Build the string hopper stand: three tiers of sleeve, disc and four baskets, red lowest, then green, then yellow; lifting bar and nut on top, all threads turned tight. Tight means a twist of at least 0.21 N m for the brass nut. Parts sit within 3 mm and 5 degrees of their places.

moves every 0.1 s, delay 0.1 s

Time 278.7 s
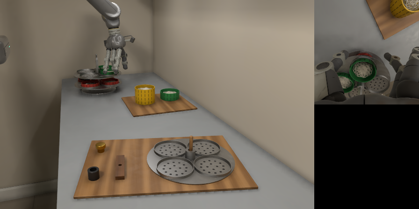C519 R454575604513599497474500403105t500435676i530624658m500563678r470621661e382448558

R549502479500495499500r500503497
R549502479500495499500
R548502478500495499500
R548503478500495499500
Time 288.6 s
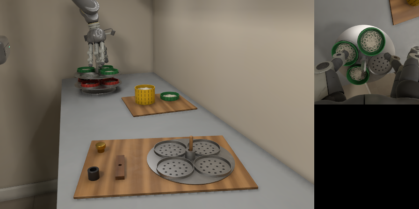C519 R429568615518598499496500400104t500435676i530622660m500563678r470624657e363438559

R548505482500490500500
R547506482500491500500
R547507480500491500500
R547508479501490500500
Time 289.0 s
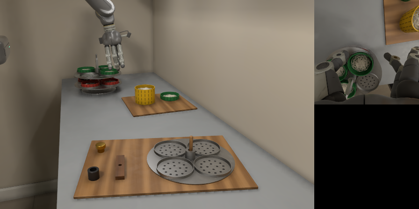C519 R451571607518598501511499401104t500435676i530622659m500563678r470624657e378441554

R546509480501490500500
R545510480500490500500
R546510479500490500500
R546511478501490500500
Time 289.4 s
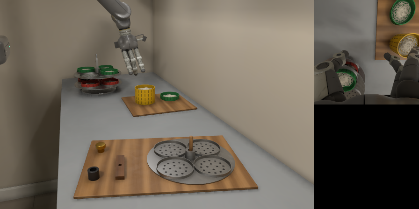C519 R471575598517598504527499404104t500435676i530622659m500563678r470624657e394447549

R545511478501490500500
R544512477500490500500
R543514478500490500500
R543515477501490499500
